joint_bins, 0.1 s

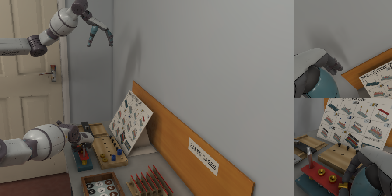R joints 36 61 -51 111 52 -34 43, 580 -205 65, -5 44 -90, 98 19 4, 4, tips 24 40 132, 27 74 135, 9 54 82. L joints 93 29 -47 90 50 -103 41, 800 131 587, 0 0 -100, -100 0 0, 119, tips 22 14 152, 30 -130 154, 6 -130 154. Torso joints 547. Base. Camera 236 -1608 888, 44 83 -34, 89 -45 5

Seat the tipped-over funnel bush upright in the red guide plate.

129 129 129 129 128 127 129 0 128 128 128 128 128 128 128 128 128 128 128 128 128 128 128 128 255 128 128 128 128 128 128 128 128 128 128 128 128 128
